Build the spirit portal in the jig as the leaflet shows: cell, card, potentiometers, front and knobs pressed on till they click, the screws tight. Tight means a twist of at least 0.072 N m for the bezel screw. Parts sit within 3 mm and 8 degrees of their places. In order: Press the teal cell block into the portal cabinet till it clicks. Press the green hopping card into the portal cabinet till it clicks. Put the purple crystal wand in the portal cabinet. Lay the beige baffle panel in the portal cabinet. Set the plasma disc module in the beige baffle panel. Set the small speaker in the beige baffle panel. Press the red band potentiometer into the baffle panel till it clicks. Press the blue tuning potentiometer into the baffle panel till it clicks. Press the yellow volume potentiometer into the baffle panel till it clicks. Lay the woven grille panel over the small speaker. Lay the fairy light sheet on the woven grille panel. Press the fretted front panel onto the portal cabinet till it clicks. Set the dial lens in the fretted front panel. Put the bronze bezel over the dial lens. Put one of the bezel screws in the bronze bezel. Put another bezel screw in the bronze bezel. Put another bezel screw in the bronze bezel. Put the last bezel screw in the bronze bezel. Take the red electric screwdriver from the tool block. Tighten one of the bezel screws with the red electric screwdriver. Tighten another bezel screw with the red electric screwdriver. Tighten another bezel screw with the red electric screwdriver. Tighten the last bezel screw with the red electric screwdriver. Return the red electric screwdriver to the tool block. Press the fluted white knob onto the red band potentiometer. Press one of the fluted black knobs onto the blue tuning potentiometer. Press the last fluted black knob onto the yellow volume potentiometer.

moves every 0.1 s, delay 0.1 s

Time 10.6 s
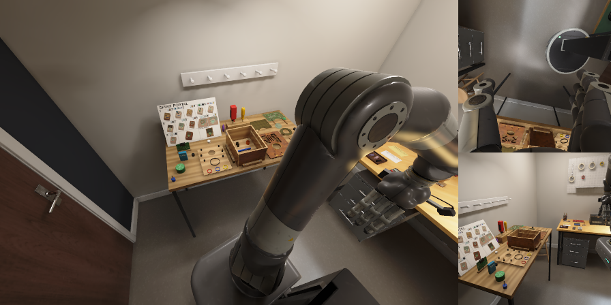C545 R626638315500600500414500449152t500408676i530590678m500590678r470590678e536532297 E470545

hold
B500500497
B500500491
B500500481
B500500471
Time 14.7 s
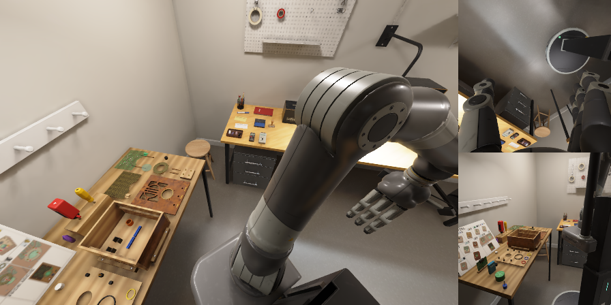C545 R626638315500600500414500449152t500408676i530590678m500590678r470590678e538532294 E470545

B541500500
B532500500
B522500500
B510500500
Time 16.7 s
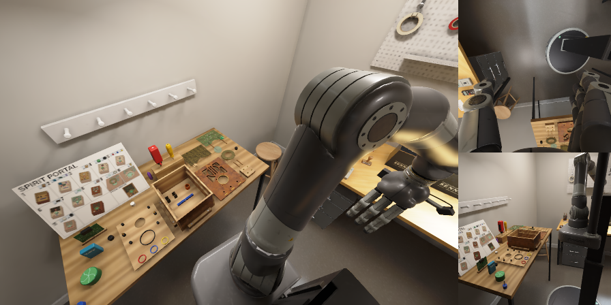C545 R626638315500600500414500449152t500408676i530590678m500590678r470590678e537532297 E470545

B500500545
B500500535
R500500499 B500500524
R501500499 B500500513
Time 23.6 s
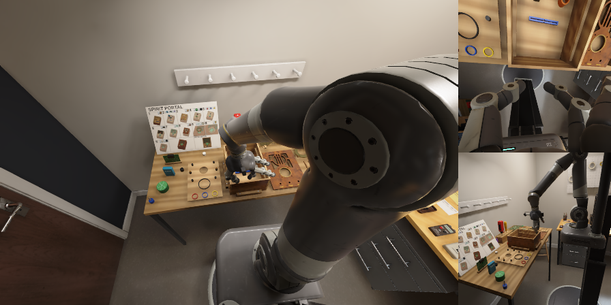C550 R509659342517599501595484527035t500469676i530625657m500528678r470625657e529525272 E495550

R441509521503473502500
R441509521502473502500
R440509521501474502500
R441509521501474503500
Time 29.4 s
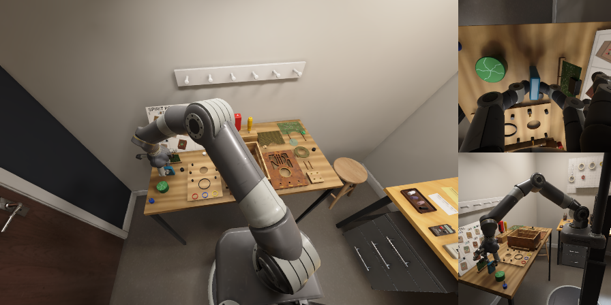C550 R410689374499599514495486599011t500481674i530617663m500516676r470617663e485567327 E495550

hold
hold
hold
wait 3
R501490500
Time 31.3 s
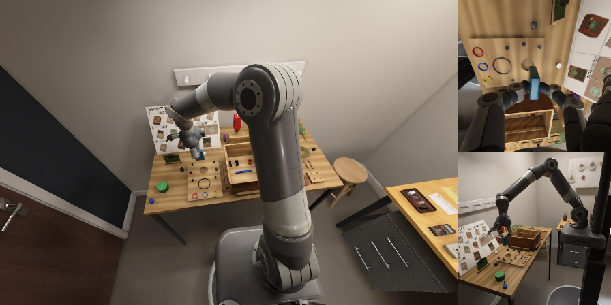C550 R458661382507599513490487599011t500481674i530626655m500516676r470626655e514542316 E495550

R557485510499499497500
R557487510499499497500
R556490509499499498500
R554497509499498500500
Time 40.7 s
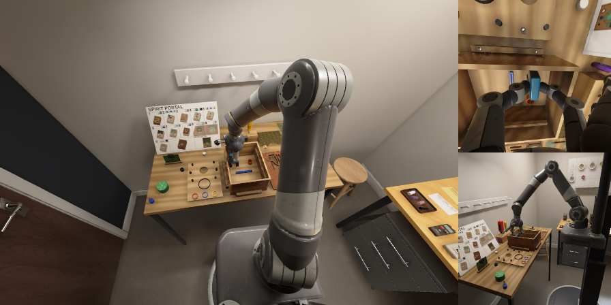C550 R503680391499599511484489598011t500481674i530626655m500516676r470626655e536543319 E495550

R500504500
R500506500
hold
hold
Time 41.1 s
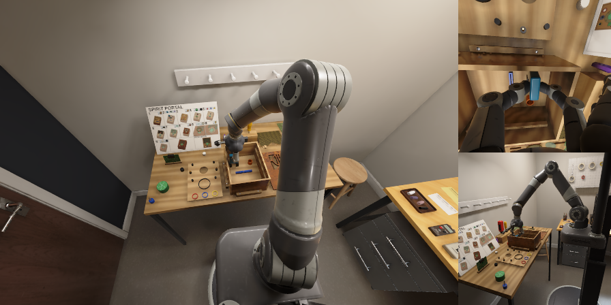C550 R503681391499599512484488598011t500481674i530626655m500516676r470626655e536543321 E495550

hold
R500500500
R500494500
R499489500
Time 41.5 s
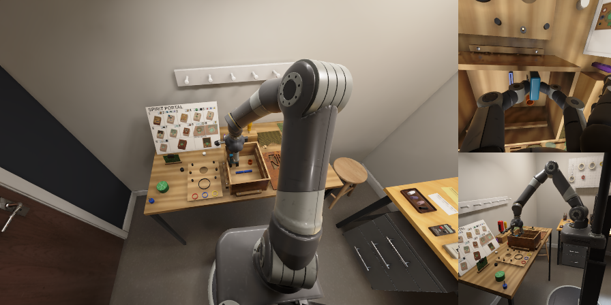C550 R503681391499599511484489598011t500481674i530626655m500516676r470626655e536543320 E495550

R500485499
R500485499
R500486500
R500488501
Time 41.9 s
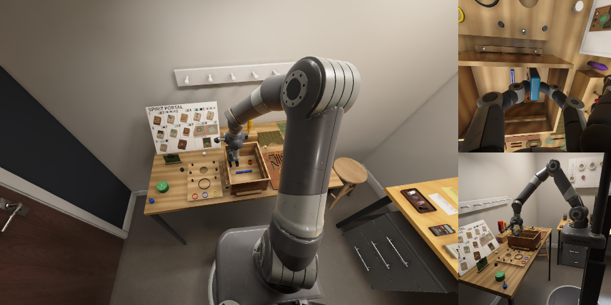C550 R503675390499599511484489598011t500481674i530626655m500516676r470626655e536541317 E495550

R501491500
R500494500
hold
hold
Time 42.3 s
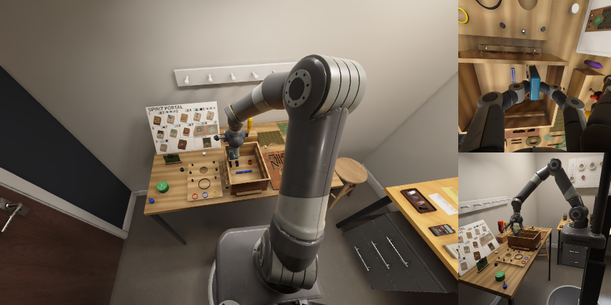C550 R503671391499599511484489598011t500481674i530626655m500516676r470626655e537539314 E495550

hold
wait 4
R501506500
R501512500
R500515500
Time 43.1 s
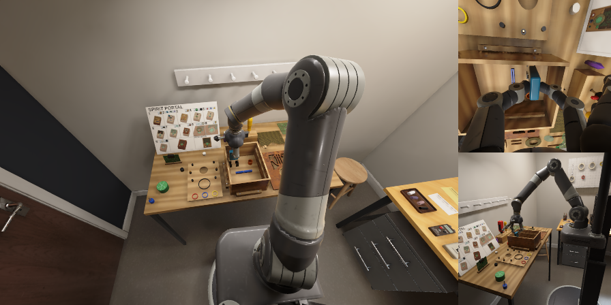C550 R503673391499599511484489598011t500481674i530626655m500516676r470626655e537540315 E495550

R500514500
R500512499
R500509500
R500505500500500499500
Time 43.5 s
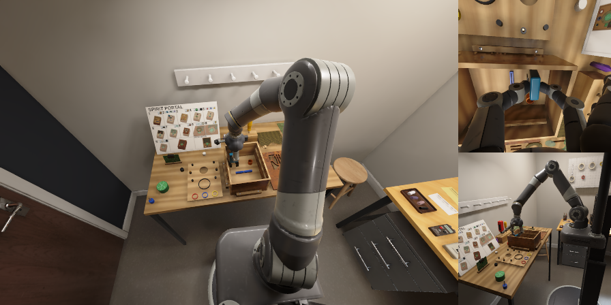C550 R503679391499599511484489598011t500481674i530626655m500516676r470626655e536542319 E495550

hold
hold
hold
hold
hold
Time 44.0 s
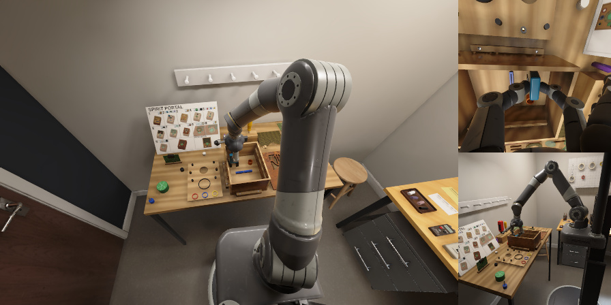C550 R503680391500599511484489598011t500481674i530626655m500516676r470626655e535543319 E495550

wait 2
R500501500
hold
R500502500
R501502500
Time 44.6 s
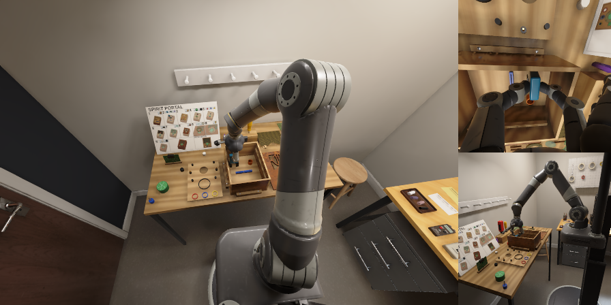C550 R503680391500599511484489598011t500481674i530626655m500516676r470626655e535543320 E495550

R501502500
R500501500501500501500
R499501500
R500501499500500500500
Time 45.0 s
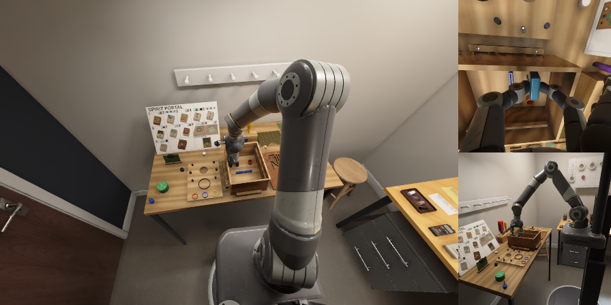C550 R503681391499599512484488598011t500481674i530626655m500516676r470626655e536543320 E495550

hold
hold
hold
hold
hold
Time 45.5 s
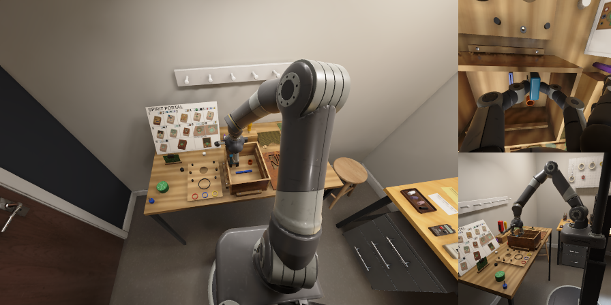C550 R503682390499599512484488598011t500481674i530626655m500516676r470626655e535543320 E495550

hold
R500502500
R500505500
R500508500
R500509500
R500509500
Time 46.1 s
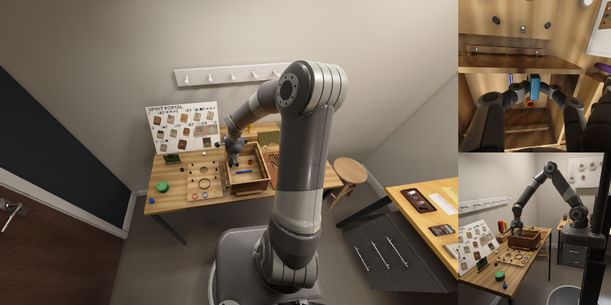C550 R503684391499599511484489598011t500481674i530626655m500516676r470626655e535544321 E495550

R500508500
R500508500
R500508500
R500507500
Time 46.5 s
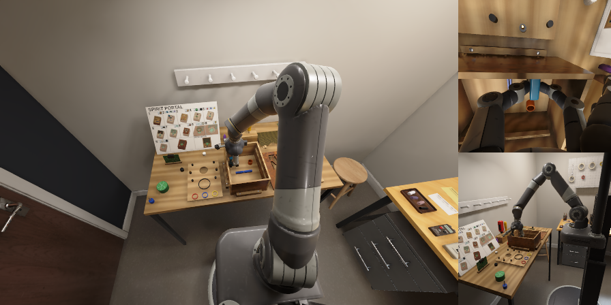C550 R503688391499599511484489598011t500481674i530626655m500516676r470626655e535546324 E495550

R500509500
R500511500
R500513500
hold
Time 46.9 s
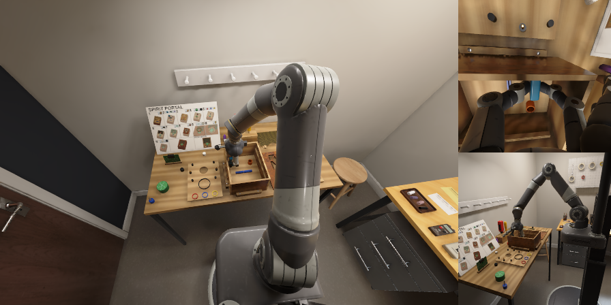C550 R503689391499599512484488598011t500482673i530626655m500516676r470626655e534546325 E495550

hold
hold
R500507500
R500503500
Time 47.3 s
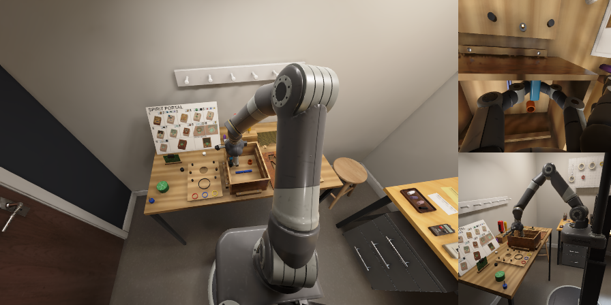C550 R503689391499599512484488598011t500482673i530626655m500516676r470626655e534546325 E495550

R500500500
R500498500
R499497500
hold
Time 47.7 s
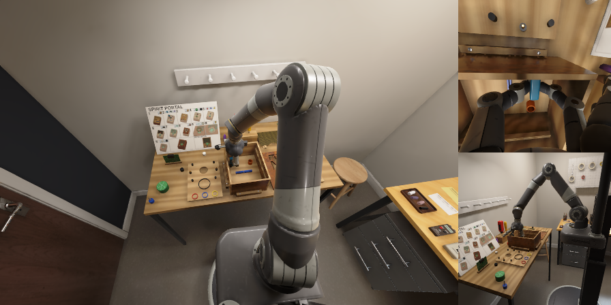C550 R503688390499599512484488598011t500482674i530626655m500516676r470626655e534546324 E495550

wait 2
R501498500t500528486m500459476
Rt500510496m500485494
Rt500499500m500500501
Rt500498500m500501500
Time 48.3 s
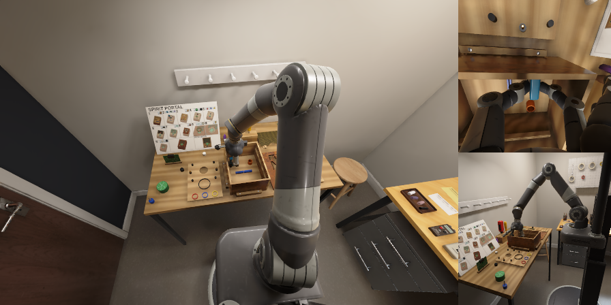C550 R503688391499599512484488598013t500480674i530626655m500517677r470626655e534546324 E495550

hold
hold
R500499500m500499499
R500495500t500501499
R500490500m500498499
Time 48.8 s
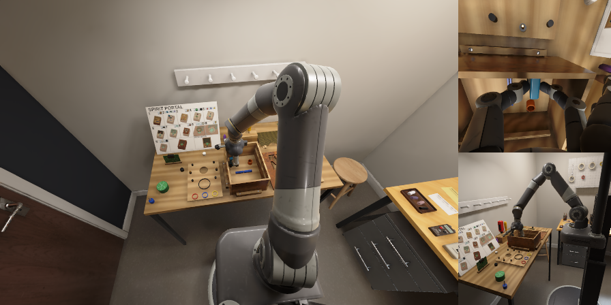C550 R503688391499599512484488598017t500478675i530626655m500519677r470626655e534546324 E495550

R500482499
R500476499m500498499
R500474500m500501500e506491486
R500475500t500498501i500499501m500503501r500499501
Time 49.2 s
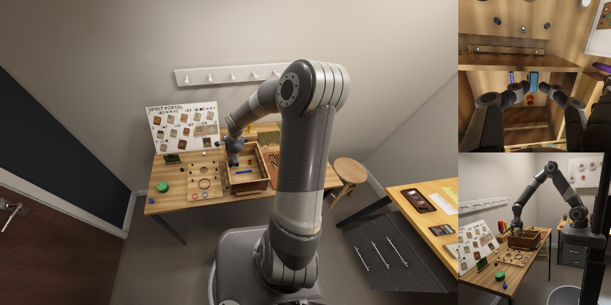C550 R503680390499599512484488598015t500479674i530626655m500517676r470626655e535542319 E495550

R500479500t500497502m500504502
R500484500
R500491501m500503501
Rt500498501
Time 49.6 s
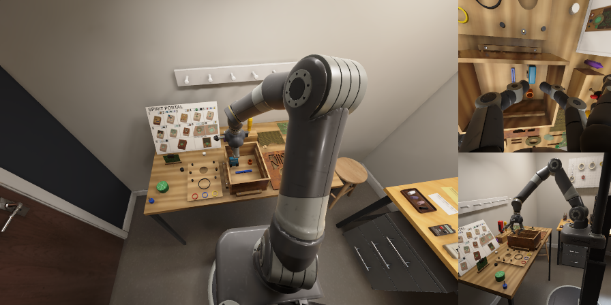C550 R503671391499599512484488598020t500477675i530625656m500521678r470625656e537539314 E495550

hold
hold
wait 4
Rt500496501i500498502m500503501r500498502
Rt500480506i500490508m500519505r500490508
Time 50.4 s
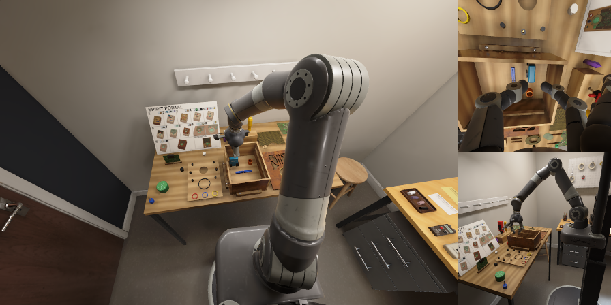C550 R503670391499599512484488598024t500475676i530625656m500523678r470625656e537539314 E495550

Rt500456507i500478516m500541506r500478516
Rt500441500i500471518m500558500r500471518
Rt500451496i500474514m500546496r500474514
Rt500470494i500484508m500532493r500484508
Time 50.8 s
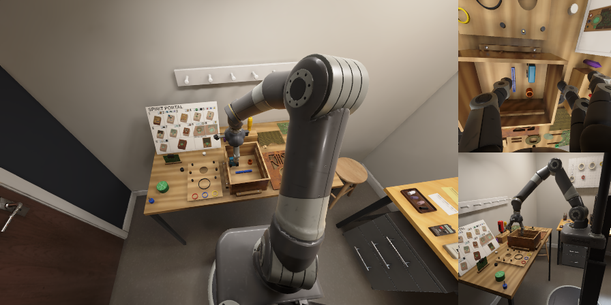C550 R503670391499599511484488598114t500432683i530602673m500569684r470602673e537539314 E495550

Rt500482494
Rt500491497m500507498
hold
R495499500t500506499i500491500m500491500r500491500
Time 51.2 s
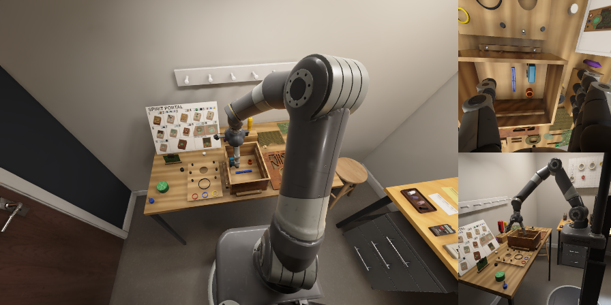C550 R503670391499599511484488598152t500409677i530591678m500590678r470591678e537539314 E495550

R487497501t500511499i500488500m500488500r500488500
R481495501499499500500t500510499i500489500m500489500r500489500
R479494501t500509499i500489500m500490500r500489500
R479494502499499500500t500507500i500489500m500489500r500489500
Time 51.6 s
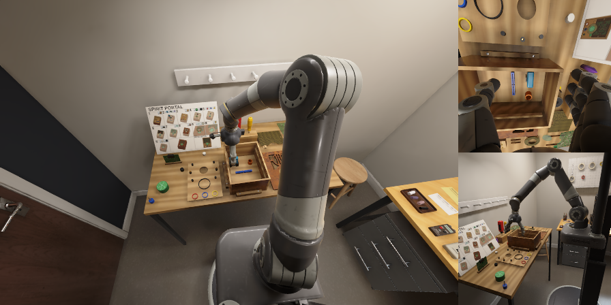C550 R497668391499599511483489598136t500418676i530578678m500578678r470578678e535539314 E495550

R479495502t500508500i500489500m500489500r500489500
R478496502500499500500t500507500i500489500m500489500r500489500
R479497501t500507500i500489500m500489500r500489500
R479496501499499500500t500507500i500489500m500489500r500489500
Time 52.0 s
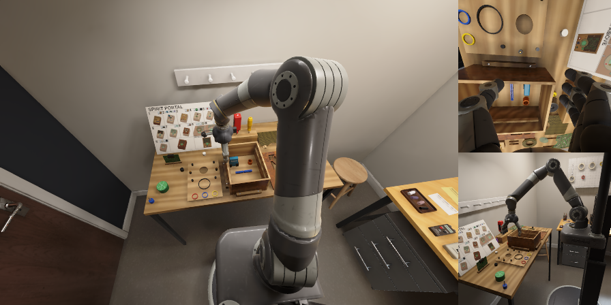C550 R487666392499600510482490598115t500427676i530565678m500565678r470565678e531540316 E495550

R478497501t500508500i500489500m500489500r500489500
R478498502t500509500i500489500m500489500r500489500
R478498502t500510500i500488500m500489500r500488500
R479498502500500500500t500510500i500488500m500488500r500488500
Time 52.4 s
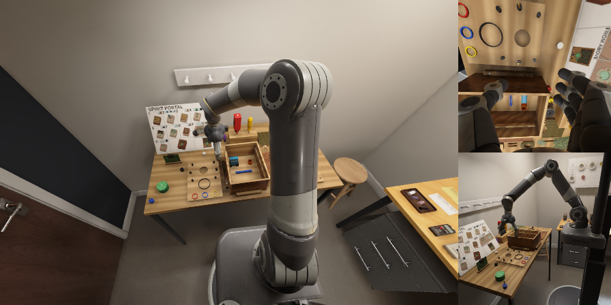C550 R478665392499600509481491598093t500435677i530552678m500552678r470552678e527542318 E495550

R479499501t500510500i500488500m500488500r500488500
R478500501t500510500i500488500m500488500r500488500
R478501502t500510500i500488500m500488500r500488500
R478501501t500510500i500487500m500487500r500488500
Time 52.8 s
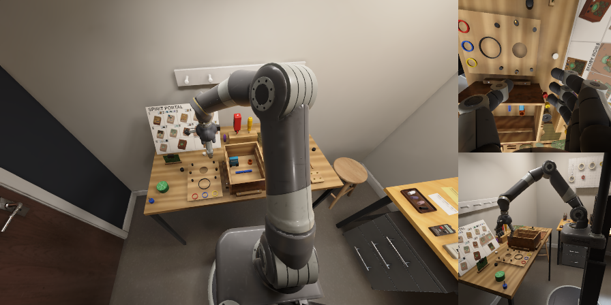C550 R468665393499600509481491598069t500446677i530538678m500538679r470538678e522544321 E495550

R478501502500500500500t500511500i500494500m500494500r500494500
R479502501t500512500i500494500m500494500r500494500
R479502501t500513500e492508508
R479502501t500513500
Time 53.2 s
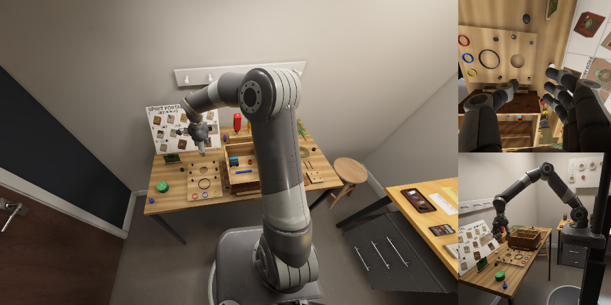C550 R458666393500600508481492598047t500458677i530529678m500529679r470529678e517547324 E495550

R479502501t500505498i500497499m500497499r500497499
R478502501t500516495i500491497m500491497r500491497
R477503502t500504499i500499500m500498500r500498500
R478503502t500514497i500495499m500494499r500495499
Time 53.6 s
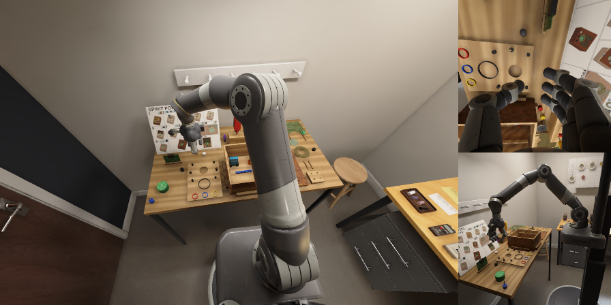C550 R449667394500600508481492598029t500471674i530523677m500523677r470523677e512551327 E495550

R479503501500501501500t500499502i500505501m500505501r500505501
R479503501r500504501
R479504501i500504501m500505501
R478504501500500500500
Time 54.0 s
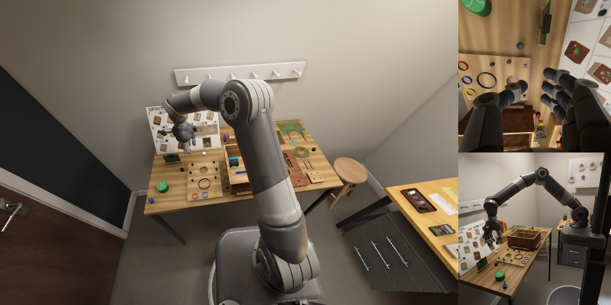C550 R439668394499600508482492598029t500473675i530525677m500525678r470525678e506556329 E495550

R479504501
R479503501
R479504501
R479504502
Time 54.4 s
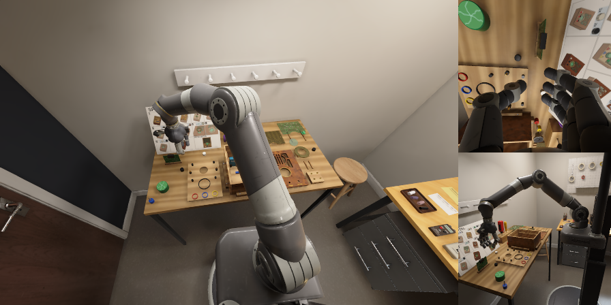C550 R429670395499600508482492598031t500472676i530526678m500527678r470526678e500561331 E495550

R478505501500501501500
R479505502
R479505501
R479506501
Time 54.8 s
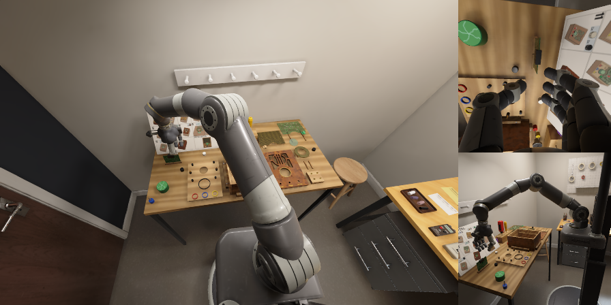C550 R420672395499600508483492598031t500472676i530526678m500527678r470526678e493566332 E495550

R479507501
R481510501
R483512502500501500500
R487513501
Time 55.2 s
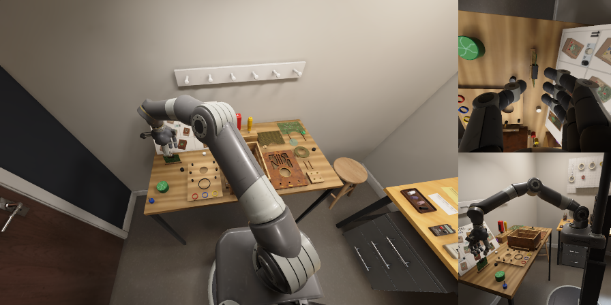C550 R411676396499600508483492598031t500472676i530526678m500527678r470526678e486573333 E495550

R493513500
R497509500
hold
R501501500
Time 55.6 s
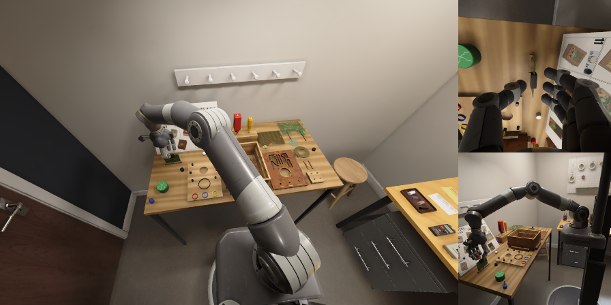C550 R408681396499600508484492598031t500472676i530526678m500527678r470526678e483579334 E495550

hold
hold
hold
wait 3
R501506501498500500500
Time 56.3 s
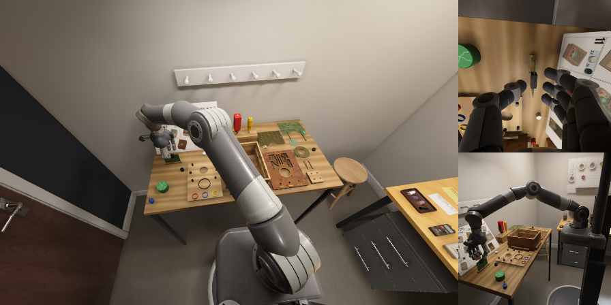C550 R408681396499600508484492598031t500472676i530526678m500527678r470526678e483579334 E495550

R501512501497500500500
R502516502497501500500
R501514501498501500500
R501512500
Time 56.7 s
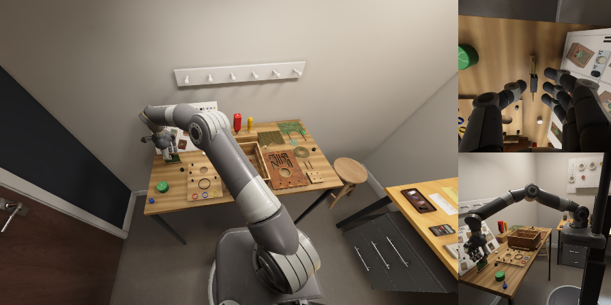C550 R409686396499600504485496599031t500472676i530526678m500527678r470526678e482582336 E495550

R500509500
R500505500
hold
hold
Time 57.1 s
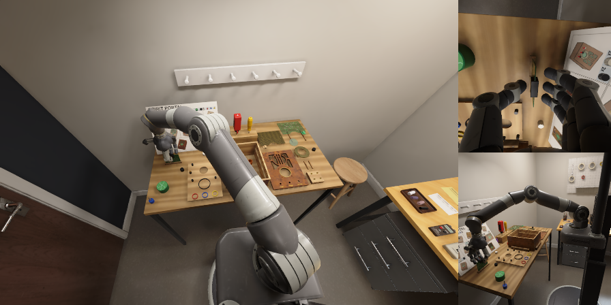C550 R409689396499600503485497599031t500472676i530526678m500527678r470526678e482585337 E495550

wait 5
Rt500505500i500495500m500495500r500495500
hold
Rt500505500i500495500m500495500r500495500
Rt500505500i500495500m500495500r500495500
Rt500505500i500495500m500495500r500495500
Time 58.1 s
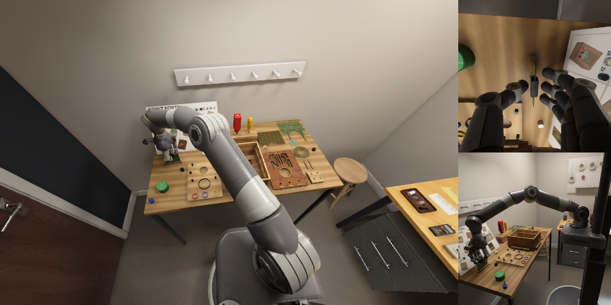C550 R409689396499600503485496599023t500476676i530522678m500522678r470522678e482585336 E495550

Rt500505500i500495500m500495500r500495500
Rt500505500i500495500m500495500r500494500
Rt500505500i500495500m500495500r500495500
Rt500505500i500495500m500494500r500494500
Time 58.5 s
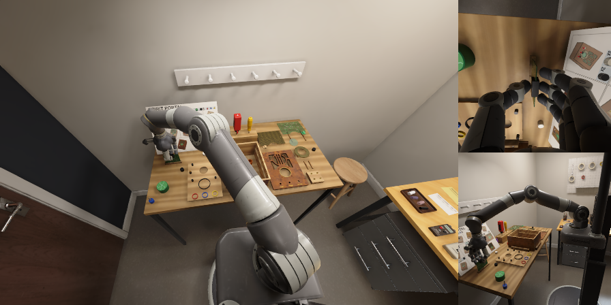C550 R409689396499600503485496599013t500481676i530517678m500517678r470517678e482585336 E495550

Rt500499500i500495500m500500499r500494500
Ri500495500m500500499r500494500
Ri500495500r500495500
Rt500509497i500497499m500494499r500497499
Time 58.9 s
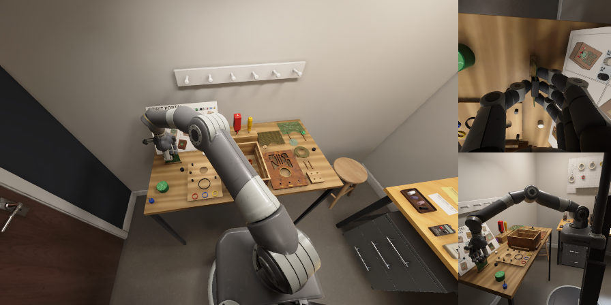C550 R409689397499600503485496599012t500481676i530511678m500517678r470510679e482585336 E495550

Rt500525489i500491495m500487495r500490495
Rt500537479i500484491m500480492r500483491
Rt500539476i500481490m500478490r500480489
Rm500477490
